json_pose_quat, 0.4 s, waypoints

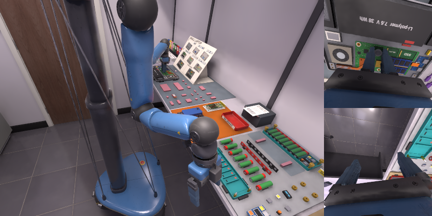R 240 -532 88, 12 -23 -97, 89 46 0, 94. L 342 543 30, 0 0 -100, -12 99 0, 19. Base. Camera 33 -763 602, 18 79 -59, 98 -21 3
{"right": {"position": [0.240, -0.532, 0.088], "rotation": [0.109, 0.518, 0.846, -0.067], "gripper": 0.094}, "left": {"position": [0.342, 0.543, 0.030], "rotation": [0.002, -0.058, 0.998, -0.001], "gripper": 0.019}, "base": [0.000, 0.000, 0.000]}

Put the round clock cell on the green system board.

{"right": {"position": [0.241, -0.531, 0.088]}, "left": {"position": [0.342, 0.543, 0.024], "gripper": 0.017}}
